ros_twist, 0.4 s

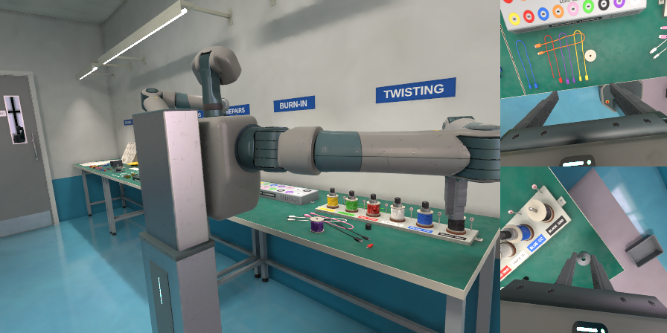R 536 -538 135, -1 1 -100, -73 -68 0, 33. L 430 447 283, 0 0 -100, 0 -100 0, 128. Base. Camera -482 -752 456, 66 73 -16, 74 -68 -6

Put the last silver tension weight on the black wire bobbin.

right_twist: {linear: {x: 0.224, y: 0.036, z: 0.001}, angular: {x: 0.01, y: 0.01, z: 0.61}}
right_gripper: {position: 0.000}
left_twist: {linear: {x: 0.000, y: 0.000, z: 0.000}, angular: {x: 0.00, y: 0.00, z: 0.00}}
left_gripper: {position: 0.128}
cmd_vel: {linear: {x: 0.000, y: 0.000}, angular: {z: 0.000}}
